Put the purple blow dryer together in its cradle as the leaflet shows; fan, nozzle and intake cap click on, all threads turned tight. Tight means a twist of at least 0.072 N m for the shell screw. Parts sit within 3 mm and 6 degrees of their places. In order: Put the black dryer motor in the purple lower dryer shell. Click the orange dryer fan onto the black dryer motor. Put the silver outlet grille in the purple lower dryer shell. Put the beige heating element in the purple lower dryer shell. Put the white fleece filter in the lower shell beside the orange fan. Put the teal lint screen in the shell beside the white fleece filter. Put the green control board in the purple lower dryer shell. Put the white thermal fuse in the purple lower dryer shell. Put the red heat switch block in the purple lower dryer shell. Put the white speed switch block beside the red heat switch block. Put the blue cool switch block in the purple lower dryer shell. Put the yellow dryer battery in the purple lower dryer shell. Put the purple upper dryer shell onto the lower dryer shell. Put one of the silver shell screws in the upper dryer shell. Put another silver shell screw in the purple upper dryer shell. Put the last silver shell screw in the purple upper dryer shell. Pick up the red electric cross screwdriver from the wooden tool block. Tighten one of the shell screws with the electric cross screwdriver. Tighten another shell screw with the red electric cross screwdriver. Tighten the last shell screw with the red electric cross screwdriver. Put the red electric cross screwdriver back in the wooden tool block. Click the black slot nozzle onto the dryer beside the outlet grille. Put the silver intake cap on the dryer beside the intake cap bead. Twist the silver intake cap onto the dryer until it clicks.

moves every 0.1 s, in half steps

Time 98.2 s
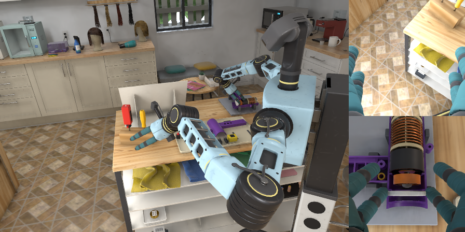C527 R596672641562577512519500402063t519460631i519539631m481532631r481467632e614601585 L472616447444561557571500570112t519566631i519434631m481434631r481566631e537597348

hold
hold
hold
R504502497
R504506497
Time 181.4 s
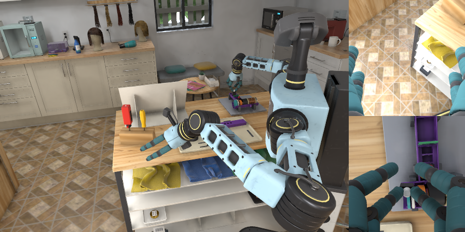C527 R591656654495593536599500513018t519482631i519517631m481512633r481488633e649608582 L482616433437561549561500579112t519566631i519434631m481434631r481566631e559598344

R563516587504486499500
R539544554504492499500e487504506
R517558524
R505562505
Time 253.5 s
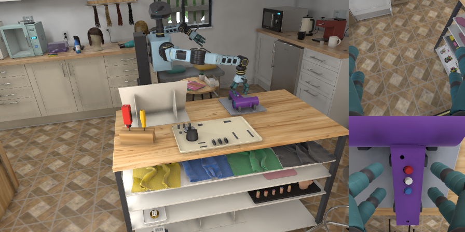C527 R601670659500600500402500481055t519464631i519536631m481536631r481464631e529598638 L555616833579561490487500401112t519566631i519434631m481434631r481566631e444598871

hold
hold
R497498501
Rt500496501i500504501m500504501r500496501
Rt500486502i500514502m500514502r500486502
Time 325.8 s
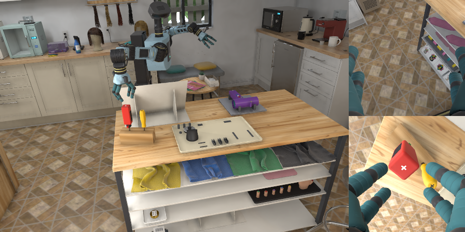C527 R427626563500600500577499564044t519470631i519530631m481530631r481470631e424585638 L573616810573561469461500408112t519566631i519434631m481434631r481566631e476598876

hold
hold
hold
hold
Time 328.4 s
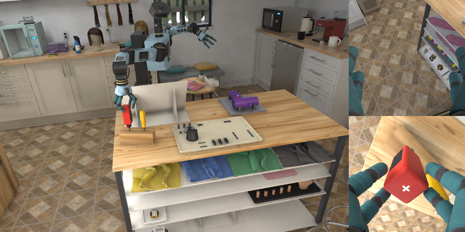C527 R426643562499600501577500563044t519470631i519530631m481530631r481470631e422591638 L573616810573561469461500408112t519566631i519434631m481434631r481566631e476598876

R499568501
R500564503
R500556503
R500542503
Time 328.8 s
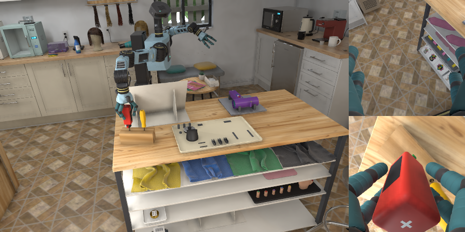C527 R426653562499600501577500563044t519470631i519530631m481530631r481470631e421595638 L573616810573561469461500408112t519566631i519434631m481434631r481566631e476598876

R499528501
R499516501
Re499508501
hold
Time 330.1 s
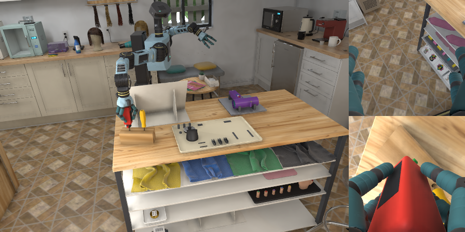C527 R426657562499600501577500563030t519478631i519523631m481523631r481477631e421597638 L573616810573561469461500408112t519566631i519434631m481434631r481566631e476599876

Rt500505500i500495500m500495500r500505500
Rt500501500i500495500m500495500r500505500
Rt500506498i500492497m500491497r500509497
Rt500517492i500474488m500474488r500526488
Rt500528486i500461477m500461476r500540476
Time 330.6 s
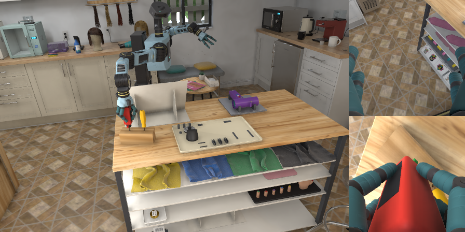C527 R426657562499600501577500563020t519482630i519519630m481519630r481482631e421597638 L573616810573561469461500408112t519566631i519434631m481434631r481566631e476599876

Rt500529484i500459473m500458472r500542472
Rt500527485m500459473
Rt499526486
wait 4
R500494503
hold
hold
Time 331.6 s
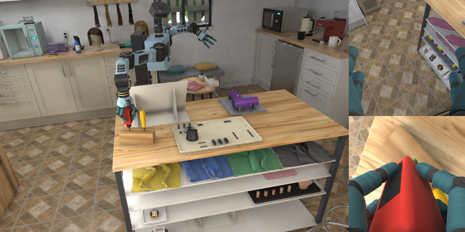C527 R426657562499600501577500563018t519484629i519518630m481518630r481483630e421597638 L573616810573561469461500408112t519566631i519434631m481434631r481566631e476599876

hold
R500488503
R500480503
R500468503
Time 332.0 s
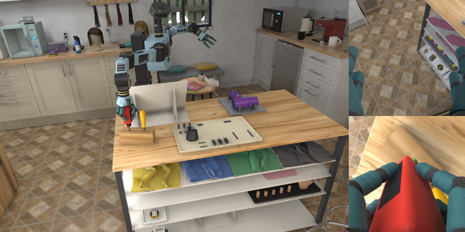C527 R426656562499600501577500563018t519484629i519518630m481518630r481483630e421597638 L573616810573561469461500408112t519566631i519434631m481434631r481566631e476599876

R500458503
R500448503
R501442501
R501438501
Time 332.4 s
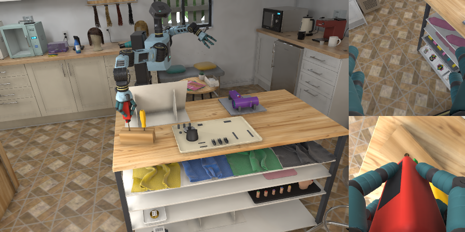C527 R426648562499600501577500563018t519484629i519518630m481518630r481483630e421594638 L573616810573561469461500408112t519566631i519434631m481434631r481566631e476599876

R503434503
R503432503
R503436503e508482497
R501454501
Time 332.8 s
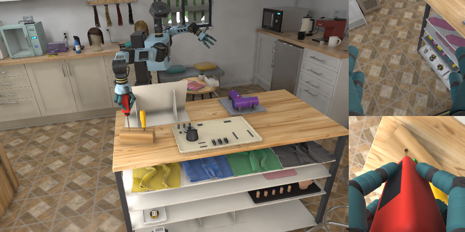C527 R426638562499600501577500563018t519484629i519518630m481518630r481483630e422589638 L573616810573561469461500408112t519566631i519434631m481434631r481566631e476599876

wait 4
Rt499525488i501460473m501460473
hold
hold
R499498504
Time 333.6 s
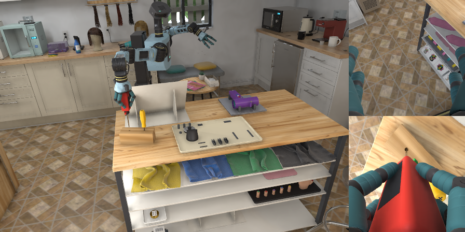C527 R426637562499600501577500563018t519483629i519518630m481518630r481483630e423589637 L573616810573561469461500408112t519566631i519434631m481434631r481566631e476599876

hold
hold
hold
R547472516504490499500
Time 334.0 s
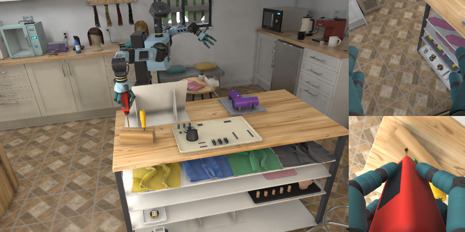C527 R426637562499600501577500563018t519483629i519518630m481518630r481483630e423589638 L573616810573561469461500408112t519566631i519434631m481434631r481566631e476599876

R592448527508482494500
R629428538513474493500i501460473m501460473r501540472
R640424544516470490500
R646428547516468490500i501460473m501460473r501540472e540458486
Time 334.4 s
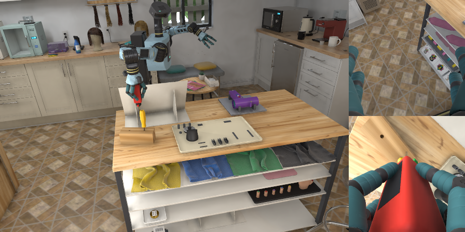C527 R445626567502600507568493573018t519483629i519518630m481518630r481483630e425585637 L573616810573561470462500408112t519566631i519434631m481434631r481566631e476599876

R648438550516468490500i501460473m501460473r501540472e545450486
R653450554516466490500i501460473m501460473r501540472e548446492
R654464561514466489500i501460473m501460473r501540472e547460487
R657478567513466490500i501460473m501460473r501540472e545482480
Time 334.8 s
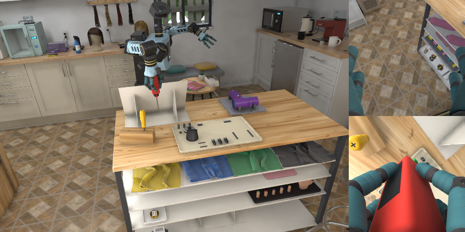C527 R470619576505599516553484583018t519483629i519518630m481518630r481483630e432577635 L573616810573561470462500408112t519566631i519434631m481434631r481566631e476598876

R657488569510464490500i501460473m501460473r501540472e542498477
R654494572508464492500i501460473m501460473r501540472
R653496576508464492500t498525488i501460473m501460473r501540472e552500476
R648498581506464492500i501460473m502460473r501540472e557498477
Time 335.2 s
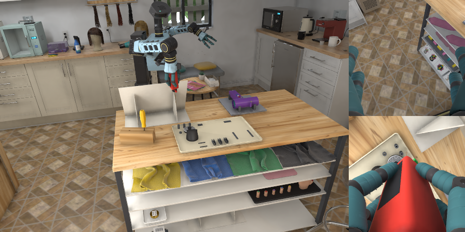C527 R495618587504598521535479591018t519483630i519518630m481518630r481483630e440577631 L573616810573561470462500408112t519566631i519434631m481434631r481566631e476598876

R648498586504462493500i502460473m502460473r502540472e562502477
R646498589501462493500i502460473m502460473r502540472
R644498593501462493500i502460473m502460473r502540472
R640498595499464493500i502460473m502460473r502540472e582514477
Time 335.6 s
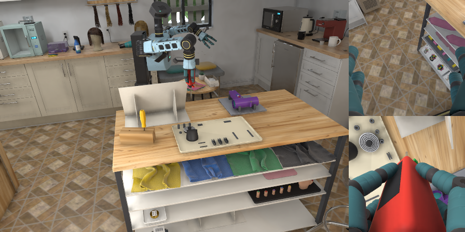C527 R518618600502597522515478596018t519483630i519518630m481518630r481483630e451578627 L573616810573561470462500408112t519566631i519434631m481434631r481566631e476598876

R639498599497462492500i502460473m502460473r502540472e588510483
R636498602494462492500i502460473m502460473r502540472e592490496
R633498605493462493500i502460473m502460473r502540472
R630502610490462493500i502460473m502460473r502540472
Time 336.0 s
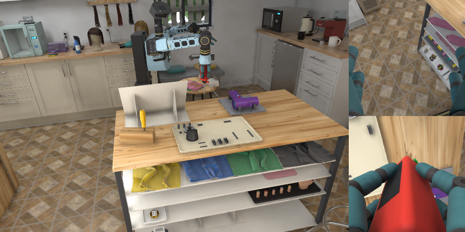C527 R540618616500598519494481598018t519483630i519518630m481518630r481483630e465576626 L573616810573561470462500408112t519566631i519434631m481434631r481566631e476599876

R629508615487462493500i502460473m502459473r502540472
R627518619484462493500i502460473m502459473r502540472
R624526622482462493500i502460473m502459473r502540472e612456552
R620534623479462493500i502460473m502459473r502540472e613468559
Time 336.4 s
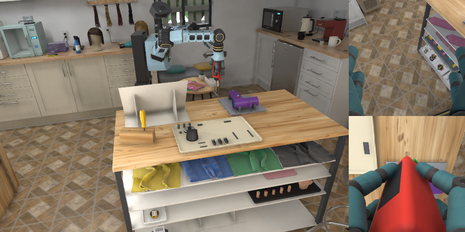C527 R561622634498600509473491596018t519483630i519518630m481518630r481483630e483567633 L573616810573561470462500408112t519566631i519434631m481434631r481566631e476599876

R610536619480464494500i502460473m502460473r502540472
R579528588486472494500i502460473m502459473r502540472
Ri502460473m502459473r502540472
R516504521i502460473m502459473r502540472
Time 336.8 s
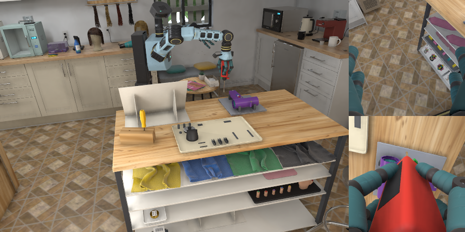C527 R573626647499600501460499591018t519483630i519518630m481518630r481483630e497564642 L574617811573561469462500408112t519566631i519434631m481434631r481566631e476599876

Ri502460473m502459473r502540472
Ri502460473m502459473r502540472
Ri502460473m502459473r502540472
Ri502460473m502459473r502540472
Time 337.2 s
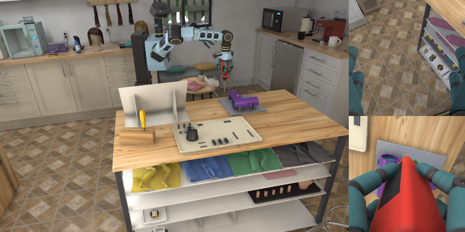C527 R573626647500600501459499591018t519483630i519518630m481518630r481483630e497564642 L573616810573561469461500408112t519566631i519434631m481434631r481566631e476599876

Ri502460473m502459473r502540472
R496496499i502460473m502459473r502540472
Ri502460473m502459473r502540472
R497496497i502460473m502459473r502540472
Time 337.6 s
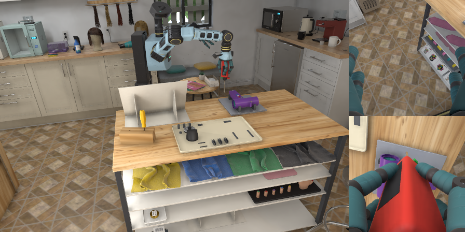C527 R573626647500600501459499591018t519483630i519518630m481518630r481483630e497564642 L573616810573561469461500408112t519566631i519434631m481434631r481566631e476599876

Ri502460473m502459473r502540472
Ri502460473m502459473r502540472
R497496500i502460472m502459472r502540472
Ri502460472m502459472r502540472
Ri502460472m502459472r502540471 B503501500
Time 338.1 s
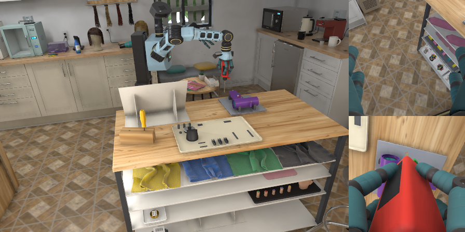C527 R573626646500600501459499591018t519483630i519518630m481518630r481483630e497564642 L573617810573561469461500408112t519566631i519434631m481434631r481566631e476599876

Ri502460473m502459472r502541472 B513503500
Rt499525488i502460473m502459472r502541472 B526507500
Ri502460473m502459472r502540472 B538510500
Ri502460472m502459472r502540471 B546511500
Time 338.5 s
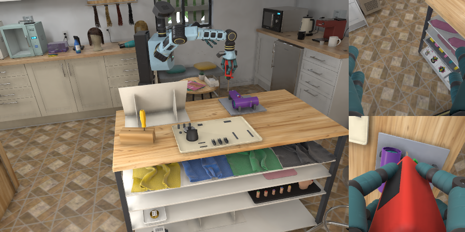C527 R582626648501600501459499591018t519483630i519518630m481518630r481483630e507564644 L582616812574560469461500408112t519566631i519434631m481434631r481566631e486599878

Ri502460472m502459472r502541471 B548512500
Ri502460472m502459472r502541471 B544511500
Ri502460472m502459472r502541471 B536509500
Ri502460472m502459472r502541471 B524506500
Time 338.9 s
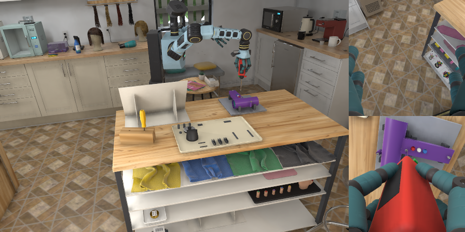C527 R603627652499600501459499591018t519483630i519518630m481518630r481483630e525564646 L603617815573561469461500408112t519566631i519434631m481434631r481566631e504599881

Ri502460472m502459472r502541471
Ri502460472m502459472r502541471
Ri502460472m502459472r502541471
Ri502460472m502459472r502541471
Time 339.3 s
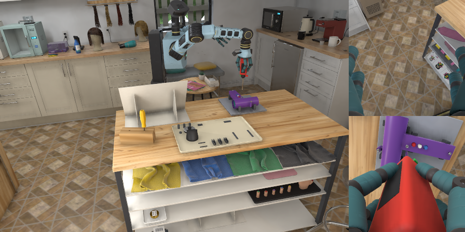C527 R604626652500600501459499591018t519483630i519518630m481518630r481483630e527564647 L603616816574560469461500408112t519566631i519434631m481434631r481566631e506598882

Ri502460472m502459472r502541471
Ri502460472m502459472r502541471
Ri502460472m502459472r502541471
Ri502460472m502459472r502541471
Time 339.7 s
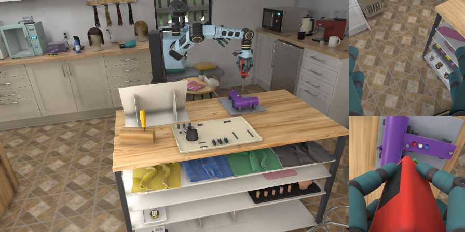C527 R605627652500600501459499591018t519483630i519518630m481518630r481483630e528564647 L605617816573561469461500408112t519566631i519434631m481434631r481566631e507599882

Ri502460472m502459472r502541471
Ri502460472m502459472r502541471
Ri502460472m502459472r502541471
Ri502460472m502459472r502541471
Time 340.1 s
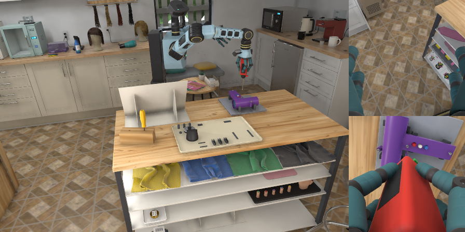C527 R604626652500600501459499591018t519483630i519518630m481518630r481483630e528564647 L604616816573561469461500408112t519566631i519434631m481434631r481566631e507599882

Ri502460472m502459472r502541471
R496496501i502460472m502459472r502541471
R493502501i502460472m502459472r502541471
R492510503i502460472m502459472r502541471
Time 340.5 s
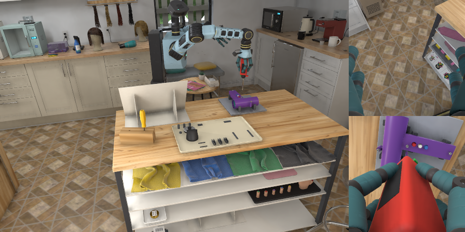C527 R604626652500600501459499591018t519483630i519518630m481518630r481483630e528564647 L604616816573561469461500408112t519566631i519434631m481434631r481566631e507599882

R490522504i502460472m502459472r502541471
R492530503i502460472m502459472r502541471
R494536503i502460472m502459472r502541471
R496538501i502460472m502459472r502541471
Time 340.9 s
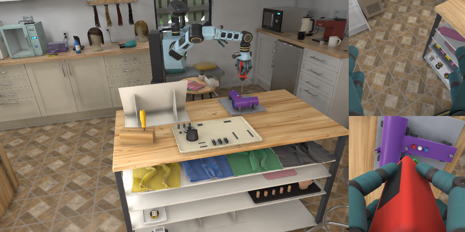C527 R604631652500600501459499591018t519483630i519518630m481518630r481483630e528565646 L604616816573561469461500408112t519566631i519434631m481434631r481566631e507599882

R496532501i502460472m502459472r502541471
Ri502460473m502459472r502541472
Ri502460473m502459472r502541472
Ri502460472m502459472r502541471
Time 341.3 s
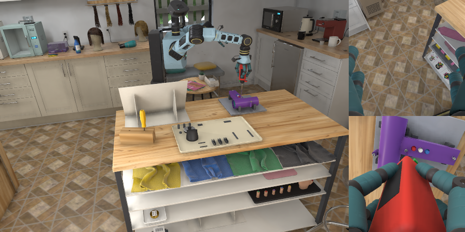C527 R603636652500600501459499591018t519483630i519518630m481518630r481483630e528566646 L604617816573561469461500408112t519566631i519434631m481434631r481566631e507599882

Rt499524489i502460472m502459472r502541471
Ri502460472m502459472r502541471
R499498501i502460472m502459472r502541471
R500502500i502460472m502459472r502541471
R500506500i502460472m502459472r502541471
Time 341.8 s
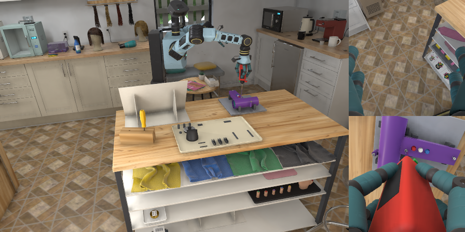C527 R604636652500600501459499591018t519483630i519518630m481518630r481483630e528566646 L604616816573561469461500408112t519566631i519434631m481434631r481566631e507599882

R500508500i502460473m502459472r502541471
R500510500i502460473m502459472r502541471
R499510501i502460473m502459472r502541471
R497508500i502460473m502459472r502541471
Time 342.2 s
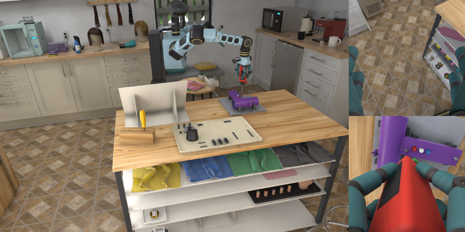C527 R604638652500600501459499591018t519483630i519518630m481518630r481483630e529567646 L604616816573561469461500408112t519566631i519434631m481434631r481566631e507599882

R497506500i502460473m502459472r502541471
R497504500i502460473m502459472r502541471
R497506500i502460473m502459472r502541471
Ri502460473m502459472r502541471
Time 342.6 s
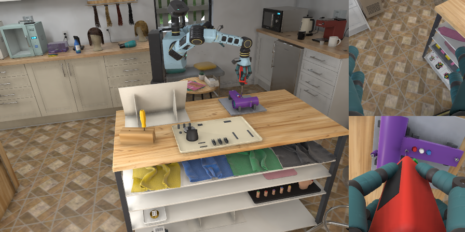C527 R604639652500600501459499591018t519483630i519518630m481518630r481483630e529567646 L604616816573561469461500408112t519566631i519434631m481434631r481566631e507599882

R497504500i503460473m502459472r502541471
R497496500i503460472m503459472r502541471
Ri503460472m503459472r503541471
Ri503460473m503459472r503541471
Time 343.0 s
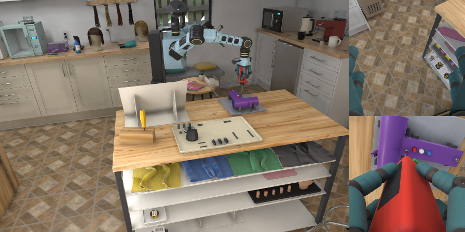C527 R604639652500600501459499591018t519483630i519518630m481518630r481483630e529567646 L604617816573561469461500408112t519566631i519434631m481434631r481566631e507599882

Rt498524489i503460473m503459472r503541471
Ri503460473m503459472r503541471
R499498501i503460473m503459472r503541471
R499500501i503460473m503459472r503541471
R499504501i503460473m503459472r503541471
R497508500i503460473m503459472r503541471
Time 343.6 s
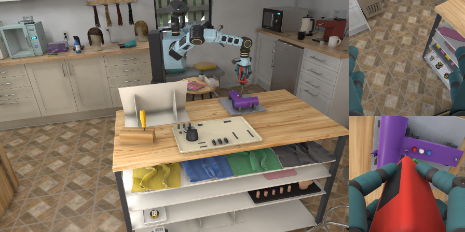C527 R604639652500600501459499591018t519483630i519518630m481518630r481483630e529567646 L604616816573561469461500408112t519566631i519434631m481434631r481566631e507599882

R497510500i503460473m503459472r503541471
Ri503460473m503459472r503541471
R499512499i503460473m503459472r503541471
Ri503460473m503459472r503541471
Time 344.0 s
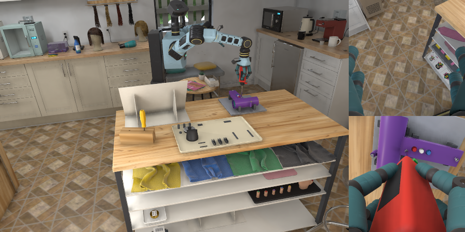C527 R604639653500600501459500591018t519483630i519518630m481518630r481483630e529567646 L604616816573561469461500408112t519566631i519434631m481434631r481566631e507599882

R499510499i503460473m503459472r503541471
Ri503460473m503459472r503541471
Ri503460473m503459472r503541471
Ri503460473m503459472r503541471
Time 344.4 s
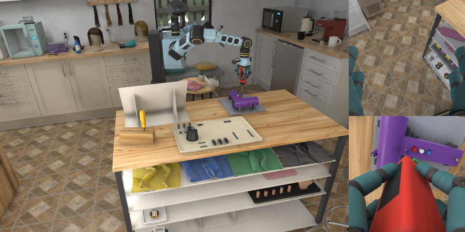C527 R604639653500600500459500591018t519483630i519517630m481518630r481483630e530567646 L604617816573561469461500408112t519566631i519434631m481434631r481566631e507599882

R496512499i503460473m503459472r503541471
Ri503460473m503459472r503541471
R497510497i503460473m503459472r503541471
Ri503460473m503459472r503541471
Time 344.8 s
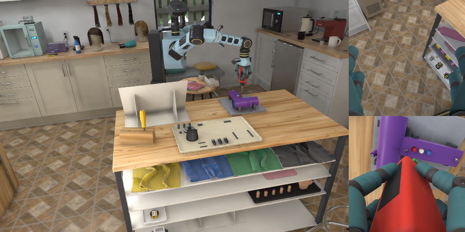C527 R604639653500600500459500591018t519483630i519518630m481518630r481483630e530567646 L604616816573561469461500408112t519566631i519434631m481434631r481566631e507599882

R499510499i503460473m503459472r503541471
Ri503460473m503459472r503541471
Ri503460473m503459472r503541471
Ri503460473m503459472r503541471
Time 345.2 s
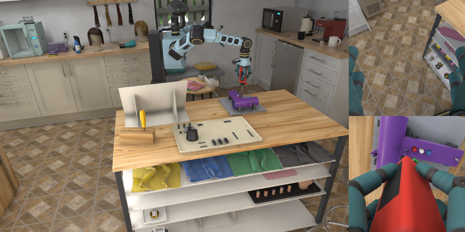C527 R604640653500600500459500591018t519483630i519518630m481518630r481483630e530567646 L604616816573561469461500408112t519566631i519434631m481434631r481566631e507599882

R497510497i503460473m503459472r503541471
Rt499524489i503460473m503459472r503541471
R497512497i503460473m503459472r503541471
Ri503460473m503459472r503541471
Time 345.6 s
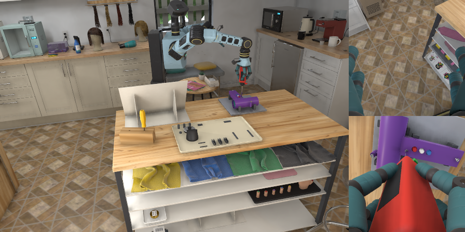C527 R604640653500600500459500591018t519483630i519518630m481518630r481483630e530567646 L604616816573561469461500408112t519566631i519434631m481434631r481566631e507599882

Ri503460473m503459472r503541471
Ri503460472m503459471r503541470
Ri503460472m503459471r503541470
Ri503460473m503459472r503541471
